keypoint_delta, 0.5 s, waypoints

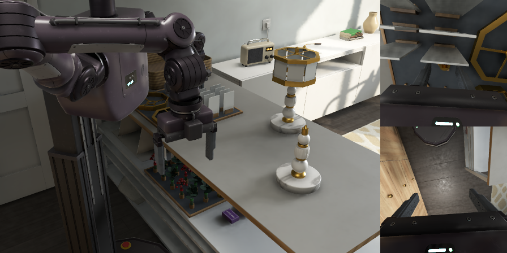R -13 473 708, 0 100 0, 88 0 47, 110. L 24 780 1760, 0 100 0, -83 0 -56, 53. Base. Camera 1594, 0 48 88, 100 1 0

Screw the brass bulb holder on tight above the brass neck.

R500500500 L498551499499500500500500500 B500500500
